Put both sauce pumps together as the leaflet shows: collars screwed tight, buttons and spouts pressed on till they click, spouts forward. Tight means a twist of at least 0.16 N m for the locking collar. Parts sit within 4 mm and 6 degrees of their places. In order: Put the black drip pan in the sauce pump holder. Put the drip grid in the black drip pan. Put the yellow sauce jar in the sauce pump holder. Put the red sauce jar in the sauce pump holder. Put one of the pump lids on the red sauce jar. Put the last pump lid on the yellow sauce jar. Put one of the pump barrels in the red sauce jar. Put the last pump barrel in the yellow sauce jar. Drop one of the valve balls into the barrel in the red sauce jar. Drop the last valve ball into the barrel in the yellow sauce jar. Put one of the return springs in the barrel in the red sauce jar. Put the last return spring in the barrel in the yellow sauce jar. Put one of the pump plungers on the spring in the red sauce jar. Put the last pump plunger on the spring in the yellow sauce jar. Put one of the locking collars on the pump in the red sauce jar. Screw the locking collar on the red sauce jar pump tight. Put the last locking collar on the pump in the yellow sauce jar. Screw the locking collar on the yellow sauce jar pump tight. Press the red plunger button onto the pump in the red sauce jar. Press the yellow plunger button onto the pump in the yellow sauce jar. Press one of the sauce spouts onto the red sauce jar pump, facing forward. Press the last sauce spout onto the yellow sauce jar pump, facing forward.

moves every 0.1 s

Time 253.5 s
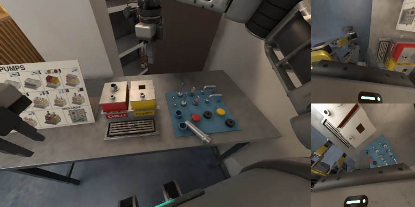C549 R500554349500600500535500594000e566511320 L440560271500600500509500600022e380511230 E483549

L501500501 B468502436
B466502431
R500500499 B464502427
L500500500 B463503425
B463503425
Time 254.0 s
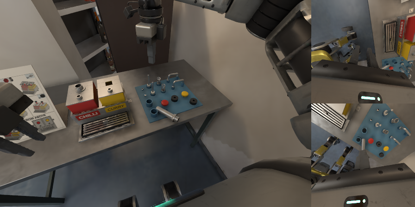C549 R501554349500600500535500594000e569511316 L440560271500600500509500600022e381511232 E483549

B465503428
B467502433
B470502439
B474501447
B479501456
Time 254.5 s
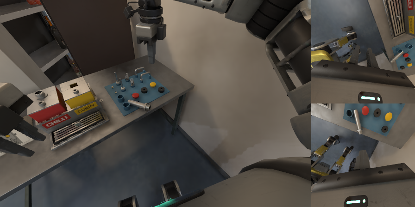C549 R501554349500600500535500594000e568511318 L440560271500600500509500600022e381511232 E483549

L499500500 B484500467
R499500501 B490500479
R498500500 B496500491
L499501500
hold
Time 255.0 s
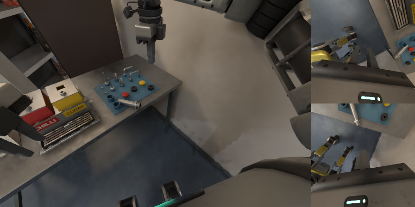C549 R500554349500600500535500594000e565511320 L440560271500600500509500600022e380511230 E483549

hold
hold
R498508500501500503540
R496518499502499507540
R494532499504499513530
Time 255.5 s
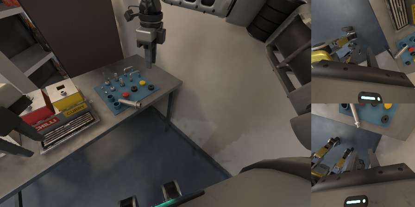C549 R499558349495600502534500594040e568513320 L440560271500600500509500600022e380511230 E483549

R492543499506499518500
R490550499507498522500
R489553498507498523500
R489553498508498523500
R489552498508499523500
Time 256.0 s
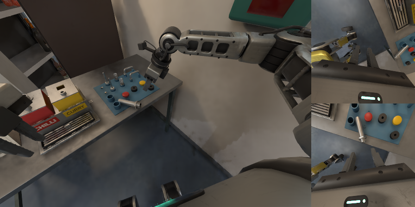C549 R494585348457589513531501595046e585533317 L440560271500600500509500600022e380511230 E483549

R490550498508499523500
R491545498507498521500e515532486
R494533498505499515500e508522490
R497521499504500509500
R498511500502500505500
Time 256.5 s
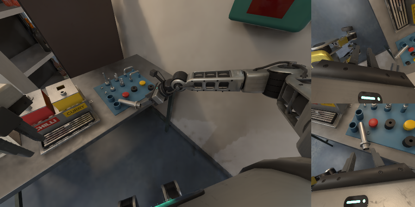C549 R490606347431569521529500596046e592548310 L440561271500600500509500600022e380511230 E483549

hold
R500500500
hold
hold
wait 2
R497506503
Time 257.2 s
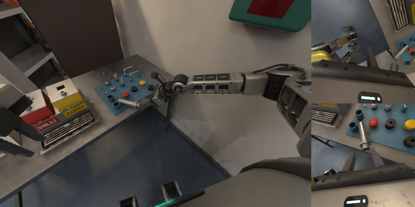C549 R490607347430568521529500596046e593549310 L440561271500600500509500600022e380511230 E483549

R493513506500499500500
R489520508
R487523509500499500500
R486522507
R487518505
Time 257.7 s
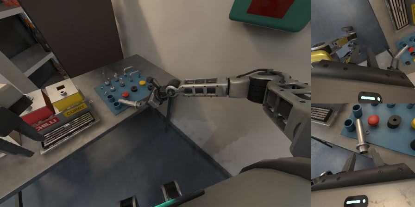C549 R484617351430568520527501596046e584554312 L440561271500600500509500600022e380511230 E483549

R490513503
R494509502
R497505502
hold
hold
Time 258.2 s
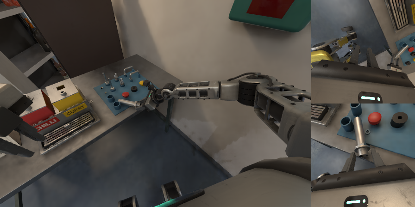C549 R480621352429568520527500596046e580557313 L440561271500600500509500600022e380511230 E483549

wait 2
R500500500500500500460
R500500500500500500460
R500500500500500500460
R500500500500500500490
R500500500500500500490
R500500500500500500490
R500496500
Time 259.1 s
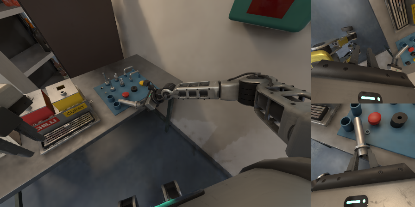C549 R480621352429568520528500596027e580557313 L440561271500600500509500600022e380511230 E483549

R500488500
R500476500501499499500
R500465499502499499500
R503457495509495492500e508472507
R507454489520487480500
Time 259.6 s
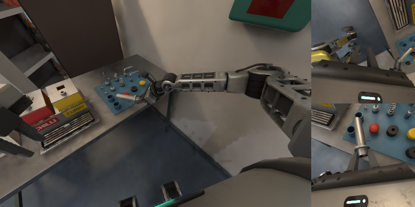C549 R481607351433571522524493597027e583548315 L440561271500600500509500600022e380511230 E483549

R510452485527481470500
R512451484528478465500
R513450484526476462500
R513450483523475460500e469446508
R513449483520475459500e465444503
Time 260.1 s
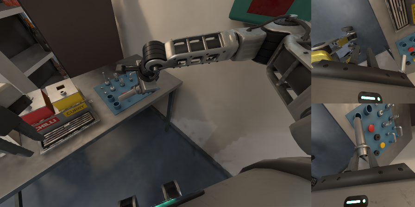C549 R488580343474587543463450579027e574522320 L440561271500600500509500600022e380511230 E483549

R513448483517475457500e461445497
R513449483513475456500e460449491
R512450483509477457500e463454487
R510458486506482464500e469461484
R507471490503488474500e478467484
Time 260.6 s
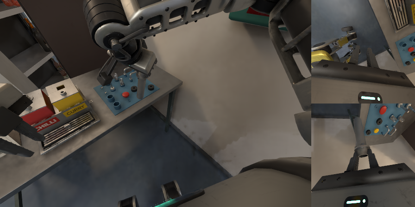C549 R494553334517578561410488541027e554496315 L440561271500600500509500600022e380511230 E483549

R504484495501494485500e487477487
R502493498
hold
R500500500
hold
hold
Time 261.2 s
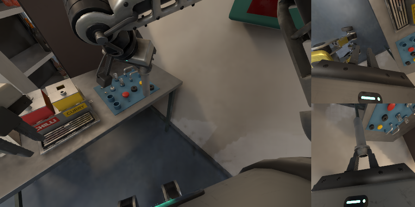C549 R496549332524574562407499536027e551490312 L440560271500600500509500600022e380511230 E483549

R500500500500500499500
hold
hold
B502500503
B506500512
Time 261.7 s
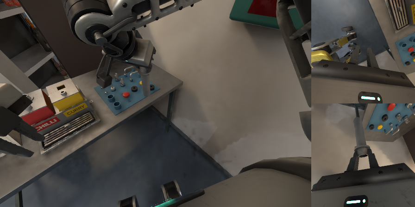C549 R495549333524574563407500536027e551490311 L439560271500600500509500600022e380511230 E483549

B512500524
R498500500 B518501536
L499500500 B523501546
B527501556
R499500500500499500500 B531502563
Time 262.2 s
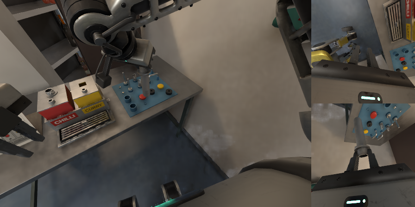C549 R495549332524574562407500536027e550490312 L439560271500600500509500600022e380511230 E483549

B535502569
L499501500 B536502573
B537503575
B536503574
B535503572
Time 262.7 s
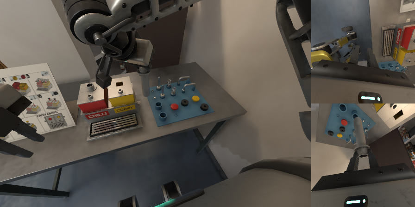C549 R495549332524574563406500535027e551490312 L439561271500600500509500600022e380511230 E483549

B533502567
B530501560
B525501551
R501499500 B520501542
B515501531
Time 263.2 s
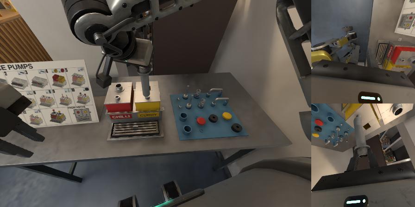C549 R495549333524574563406500535027e552490310 L439561271501600500509500600022e381511230 E483549

R501499499 B509500519
L501499500
R502499499
L501500500
hold
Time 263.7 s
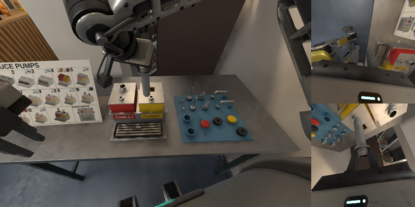C549 R496549332524574563406500535027e551490312 L440560271500600500509500600022e380511230 E483549

R499500500500501500500
hold
hold
hold
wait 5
R502500508
